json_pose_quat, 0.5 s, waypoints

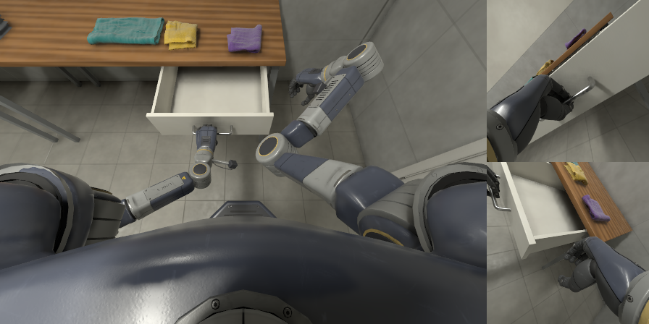R 541 -206 815, 0 0 -100, 76 64 0, 37, tips 15 21 124, 20 73 125, 4 73 125, -13 73 122, -27 75 109. L 458 120 691, 57 0 -82, -82 1 -57, 0, tips 15 -45 122, 19 -55 126, 3 -51 124, -12 -57 121, -28 -60 109. Base. Head 0 69. Camera 91 0 1325, 36 0 -93, 0 -100 0
{"right": {"position": [0.541, -0.206, 0.815], "rotation": [0.000, -0.422, -0.907, -0.002], "gripper": 0.037, "thumb": [0.015, 0.021, 0.124], "index": [0.020, 0.073, 0.125], "middle": [0.004, 0.073, 0.125], "ring": [-0.013, 0.073, 0.122], "little": [-0.027, 0.075, 0.109]}, "left": {"position": [0.458, 0.120, 0.691], "rotation": [0.214, -0.670, 0.680, -0.208], "gripper": 0.000, "thumb": [0.015, -0.045, 0.122], "index": [0.019, -0.055, 0.126], "middle": [0.003, -0.051, 0.124], "ring": [-0.012, -0.057, 0.121], "little": [-0.028, -0.060, 0.109]}, "base": [0.000, 0.000, 0.000], "head": [-0.001, 1.201]}

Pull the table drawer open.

{"right": {"position": [0.538, -0.206, 0.817], "rotation": [-0.001, -0.421, -0.907, -0.002], "index": [0.021, 0.073, 0.125], "middle": [0.005, 0.073, 0.125], "ring": [-0.012, 0.073, 0.121]}, "left": {"position": [0.451, 0.121, 0.693], "rotation": [0.213, -0.674, 0.675, -0.212], "thumb": [0.019, -0.070, 0.109], "index": [0.019, -0.038, 0.118], "middle": [0.005, -0.044, 0.120], "ring": [-0.012, -0.055, 0.120], "little": [-0.027, -0.057, 0.109]}, "base": [-0.058, 0.000, 0.000], "head": [0.000, 1.199]}
